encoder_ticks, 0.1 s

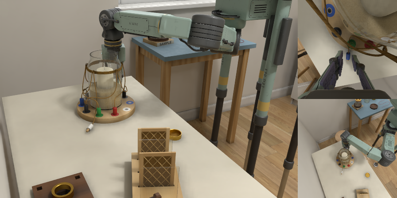R joints -49 107 86 113 72 86 38, 664 -74 51, -1 -2 -100, 98 -20 0, 26. Torso joints 582. Base. Camera 965 988 522, -35 -83 -44, -93 38 2
1486,3264,3030,3335,2870,3027,2478,26,582,0,0,2048

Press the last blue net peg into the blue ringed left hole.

1483,3264,3028,3339,2873,3025,2479,26,582,0,0,2048
